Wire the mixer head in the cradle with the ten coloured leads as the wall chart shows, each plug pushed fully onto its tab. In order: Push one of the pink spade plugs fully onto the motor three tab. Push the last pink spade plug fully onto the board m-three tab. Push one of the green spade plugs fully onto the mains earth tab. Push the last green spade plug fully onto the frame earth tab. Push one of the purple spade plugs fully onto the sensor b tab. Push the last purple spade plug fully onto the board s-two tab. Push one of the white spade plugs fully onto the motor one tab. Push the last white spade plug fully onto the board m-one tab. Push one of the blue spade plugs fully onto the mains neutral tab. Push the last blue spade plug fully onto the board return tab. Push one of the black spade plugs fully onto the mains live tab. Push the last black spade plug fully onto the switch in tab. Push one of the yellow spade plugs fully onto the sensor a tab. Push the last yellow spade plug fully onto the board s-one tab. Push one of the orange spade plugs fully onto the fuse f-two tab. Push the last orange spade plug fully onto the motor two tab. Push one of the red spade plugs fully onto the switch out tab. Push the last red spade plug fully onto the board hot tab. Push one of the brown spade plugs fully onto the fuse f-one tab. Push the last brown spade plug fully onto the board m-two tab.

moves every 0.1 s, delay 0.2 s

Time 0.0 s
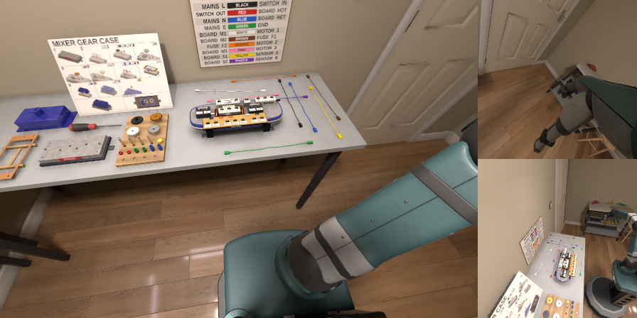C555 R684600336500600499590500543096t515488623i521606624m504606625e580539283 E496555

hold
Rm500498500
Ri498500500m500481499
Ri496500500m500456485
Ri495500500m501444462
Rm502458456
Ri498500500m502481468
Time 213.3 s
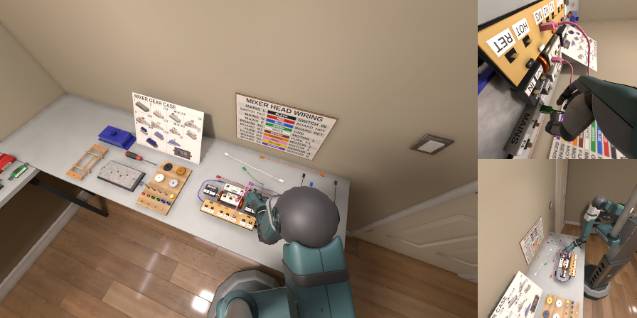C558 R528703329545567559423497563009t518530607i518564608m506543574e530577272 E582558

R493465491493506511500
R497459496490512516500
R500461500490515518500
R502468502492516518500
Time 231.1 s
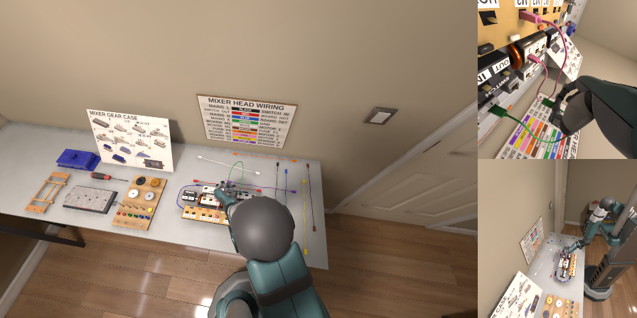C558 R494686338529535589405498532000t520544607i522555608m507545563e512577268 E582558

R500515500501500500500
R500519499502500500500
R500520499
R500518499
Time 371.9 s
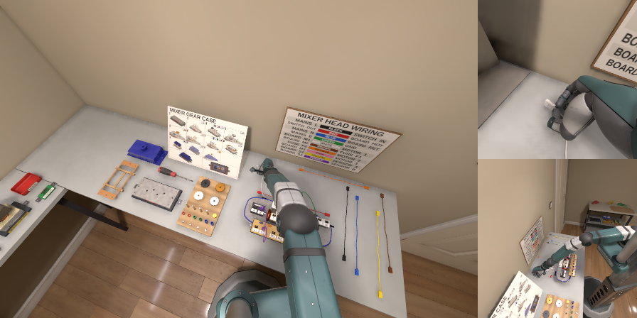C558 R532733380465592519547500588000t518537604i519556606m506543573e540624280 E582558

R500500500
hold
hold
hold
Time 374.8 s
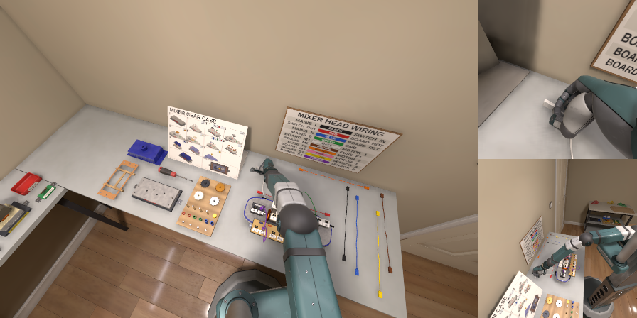C558 R533733380466592519547500588000t518541606i519551607m507544568e540624280 E582558

R500498500m500500497
R500493500m500501498
R500486499
R501479499m500501499
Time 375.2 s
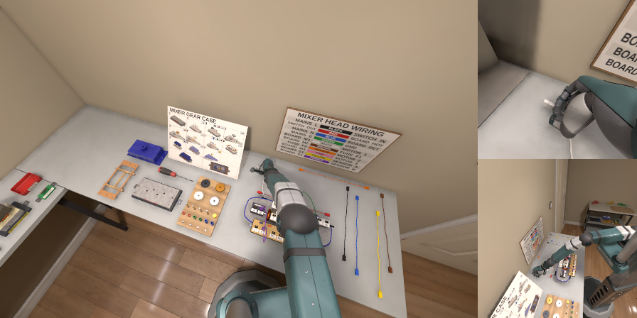C558 R533733380466592519547500588000t518541606i520551607m507544564e540623280 E582558

R502475498
R503474497
R503476497499501500500
R503479497
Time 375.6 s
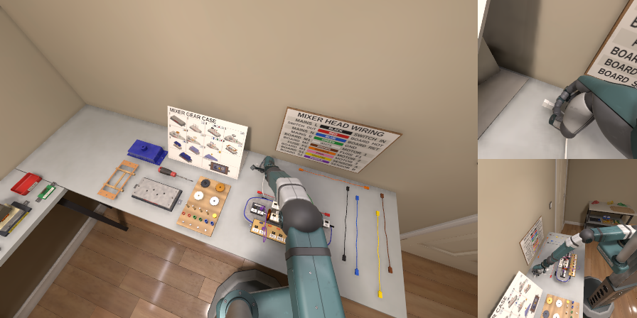C558 R533725379466592519547499588000t518541606i520551607m507545563e540615281 E582558

R503483498
R502487498
R501491498
R501494499
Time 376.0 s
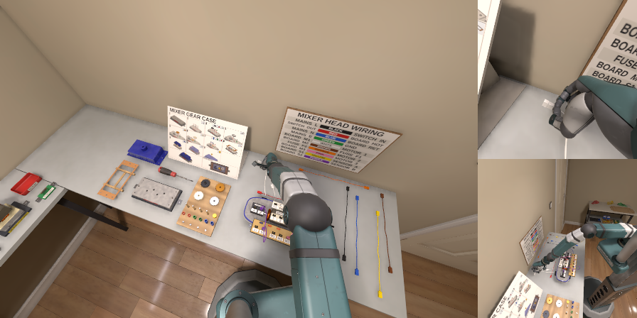C558 R535715378466592519548500588000t518541606i520551607m507545562e541604280 E582558

hold
hold
hold
R501491498
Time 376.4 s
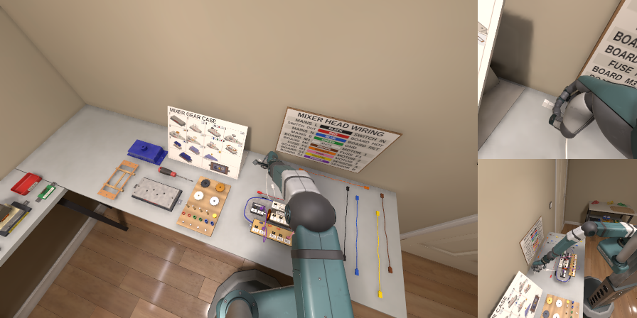C558 R535713378466592518548500588000t518541606i520551607m507545562e541602280 E582558

R503479497500501500500
R505465496
R506457494500501500500
R508450493500501500500t502514491i502487492
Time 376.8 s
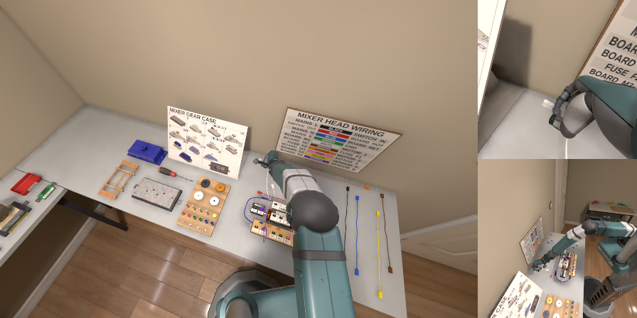C558 R536709377466592519548500588000t518541606i520551607m507545562e541598279 E582558

R509445493500502500500t503517489i503485490
R509444493t503519486i504483487
R508444493t504522483i505481484
R507444493t504524481i505479482
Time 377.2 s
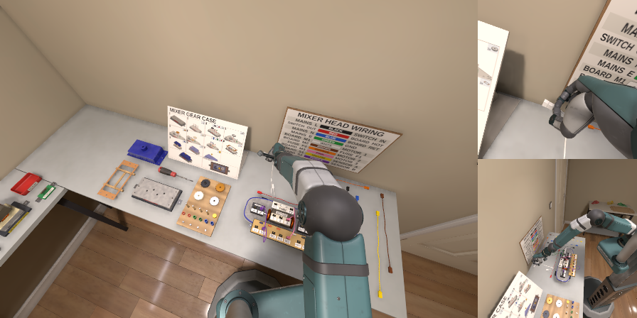C558 R539689375466592520550500587000t518541606i520551607m507545562e543580274 E582558

R504445494500499498500t505526479i506477480
R496448498501492493500
R486454504501485488500t505525480i506478481
R476468510502479484500t504523482i505480483
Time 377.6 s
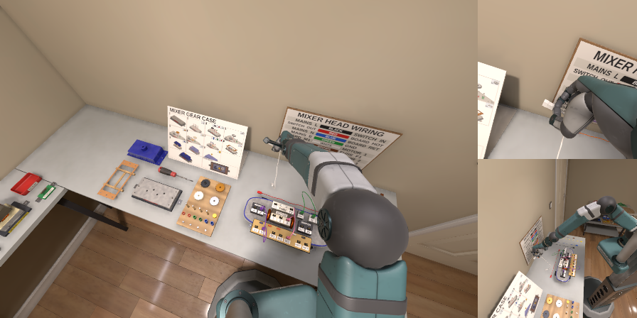C558 R542665372467592520550499587000t517541606i519551607m507545562e543564265 E582558

R470483513503476482500t503520486i504482487m500501499
R467494514504475481500t503516489i503486490m500501498
R467498513504476481500t502514491i502488492m500500499
R469500512505478483500
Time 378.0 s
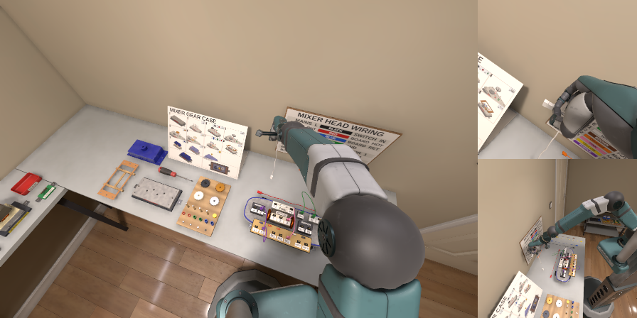C558 R534651375484597516522488597000t517541606i519551607m507545562e540559262 E582558

R473500510505481485500i502488492m500500501
R478500509504484487500m500500501
R481500507503487489500
R486501504502491492500
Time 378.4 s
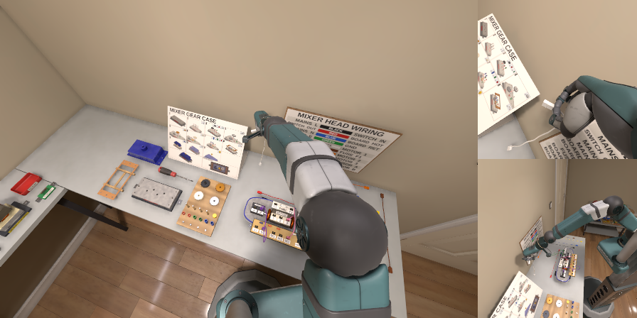C558 R521650381505598521483480596000t518541607i520551608m507545562e533564265 E582558

R490499503502494495500
hold
R498500500
hold
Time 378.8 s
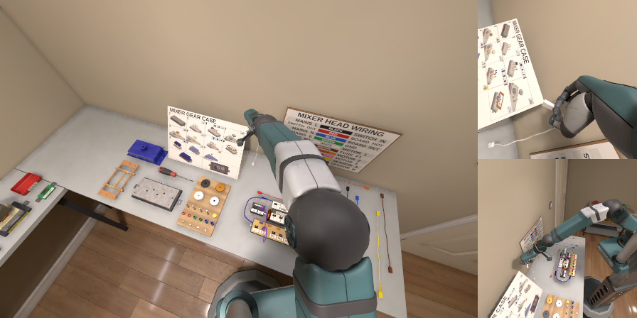C558 R516650383513596525469480593000t518541607i520551608m507545562e531565266 E582558

R500500500500500500500
hold
hold
hold
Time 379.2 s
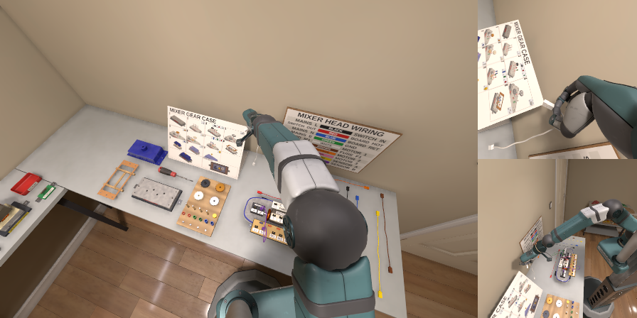C558 R516651383513596525469480593000t518541607i520551608m507545562e531566266 E582558

hold
hold
hold
hold
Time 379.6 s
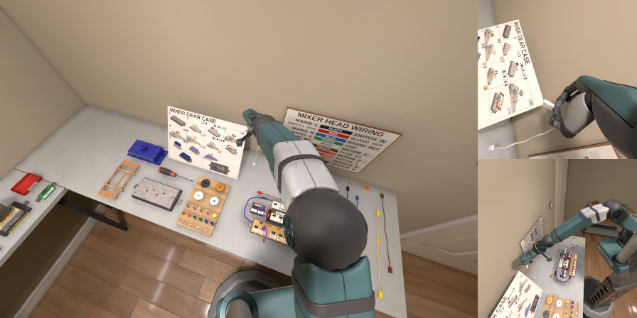C558 R516651383513596525469480593000t518541607i520551608m507545562e531566266 E582558

hold
hold
hold
hold
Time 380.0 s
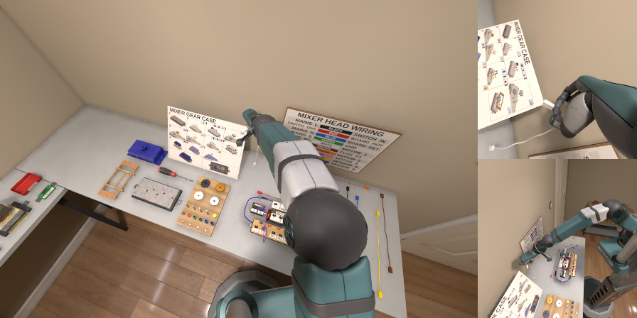C558 R516651383513596525469480593000t518541607i520551608m507545562e531566266 E582558

hold
hold
B497500498
B491500493
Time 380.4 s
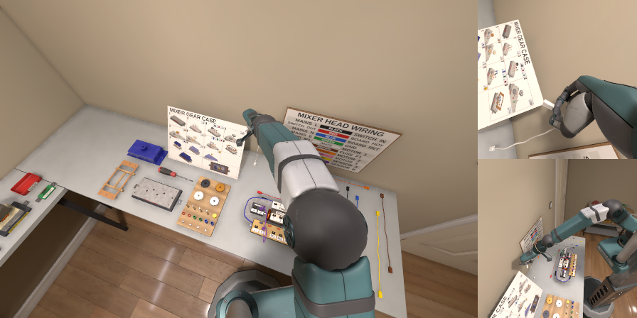C558 R516651383513596525469480593000t518541607i520551608m507545562e531566266 E582558

B484500487
B477500481
B469501476
R501500499 B462501470
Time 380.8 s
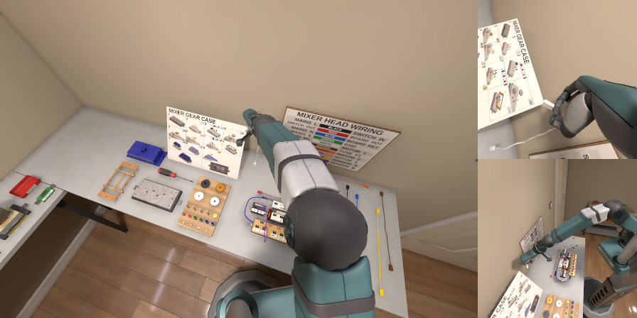C558 R516651383513596525469480593000t518541607i520551608m507545562e531566266 E582558

B456501467
B450502463
B445502457
B440502455
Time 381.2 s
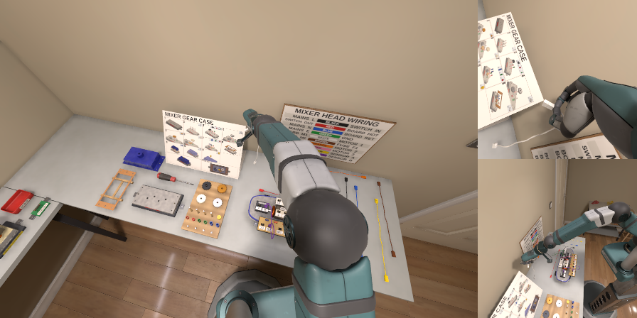C558 R516651383513596525469480593000t518541607i520551608m507545562e531565266 E582558

B437503453
R500500500 B433503448
B431504447
B428504446
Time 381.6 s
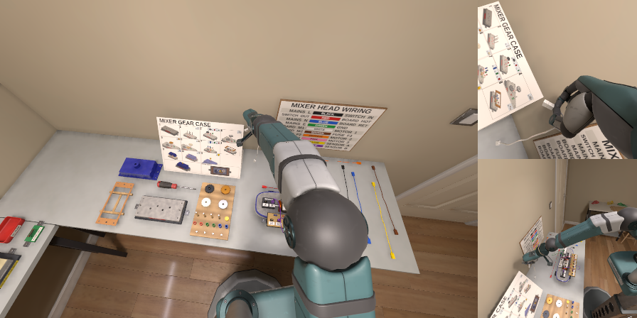C558 R516651383513596525469480593000t518541607i520551608m507545562e531565266 E582558

B427504445
B427504446
R501500500 B427504445
B427504446
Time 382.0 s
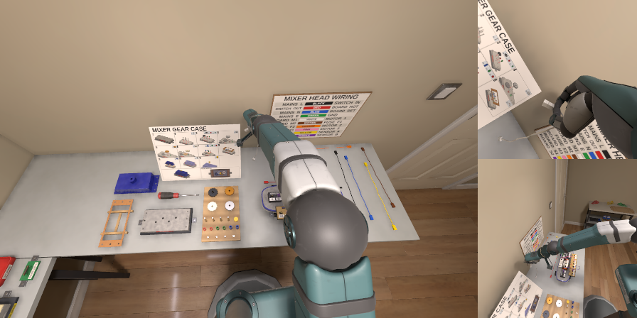C558 R516651383513596525469480593000t518541607i520551608m507545562e531565266 E582558

B430504448
B432503450
B436503453
B440503455
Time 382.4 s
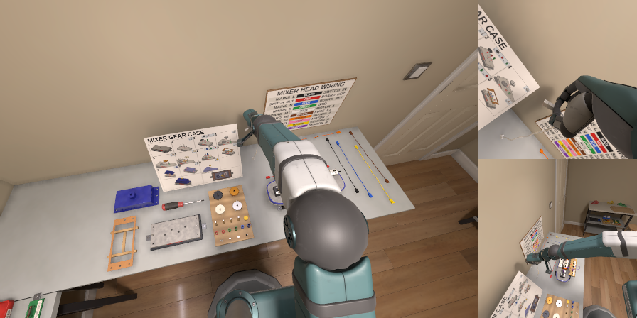C558 R517651383513596525469480593000t518541607i520551608m507545562e532565266 E582558

B445503458
B451502463
R500500500 B456502468
B462502472
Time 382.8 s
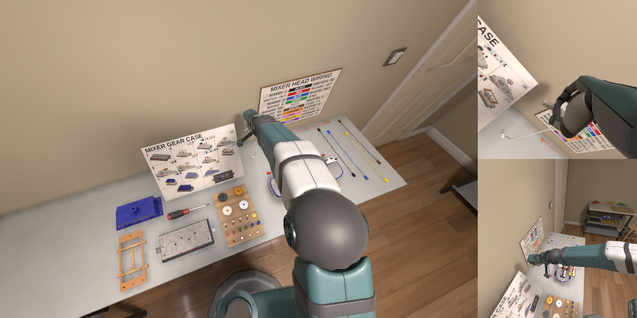C558 R517651383513596525469480593000t518541607i520551608m507545562e532565266 E582558

B469501477
B477501484
R500500500 B484501489
B491501493
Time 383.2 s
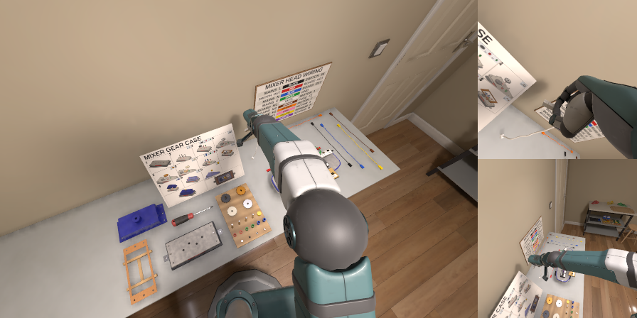C558 R517651383513596525469480593000t518541607i520551608m507545562e532565266 E582558

hold
hold
hold
hold
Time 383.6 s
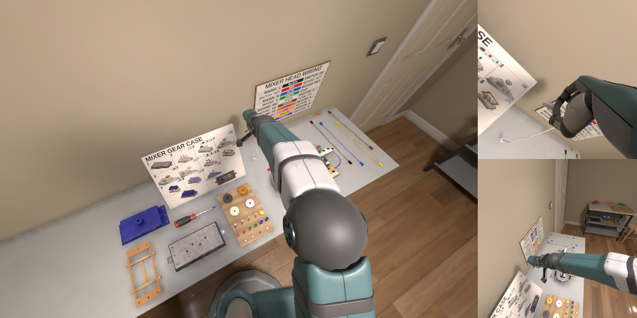C558 R516651383513596525469480593000t518541607i520551608m507545562e532565266 E582558

hold
hold
hold
hold
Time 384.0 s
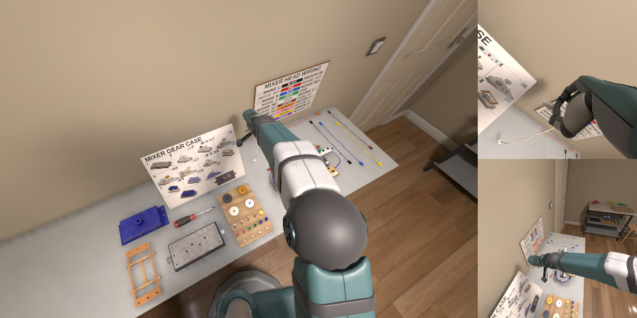C558 R516651383513596525469480593000t518541607i520551608m507545562e531565266 E582558

hold
B500500500
hold
hold
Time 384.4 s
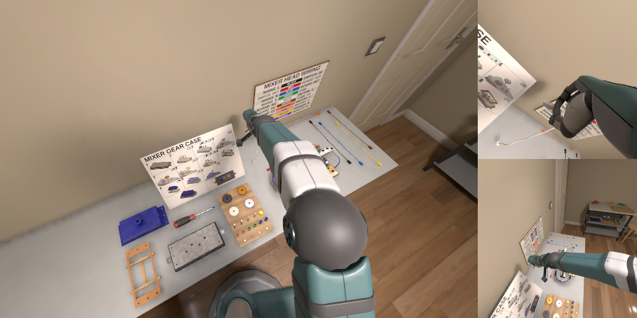C558 R516651383513596525469480593000t518541607i520551608m507545562e531565266 E582558

hold
hold
hold
hold
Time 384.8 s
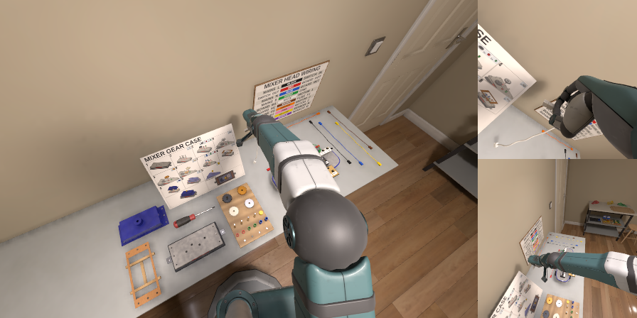C558 R516651383513596525469480593000t518541607i520551608m507545562e531565266 E582558

hold
hold
hold
hold
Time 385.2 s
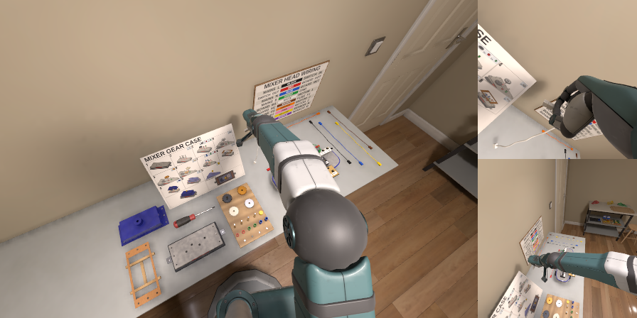C558 R516651383513596525469480593000t518541607i520551608m507545562e531565266 E582558

hold
hold
hold
R501502507
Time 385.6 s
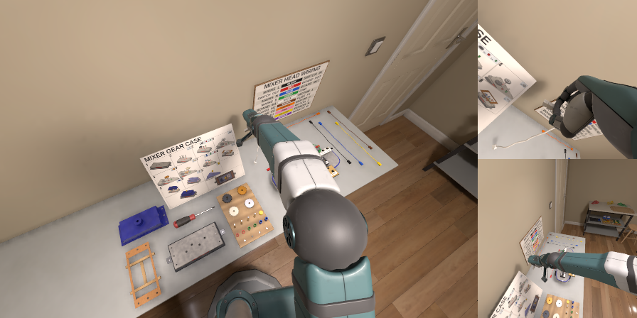C558 R516651383513596525469480593000t518541607i520551608m507545562e531565266 E582558

R502506517
R506511527500501500500
R510515532500502500500
R519520531501503500500t502515490i502487491
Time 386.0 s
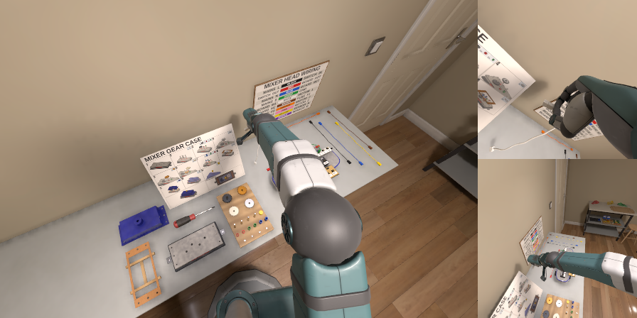C558 R517652387513596525469480593000t518541607i520551608m507545562e531569268 E582558

R527524526501504500500t503518487i503484488
R534527520501505500500t503520485i504482486
R538527514501505500500t504523483i505480484
R540527509501505499500
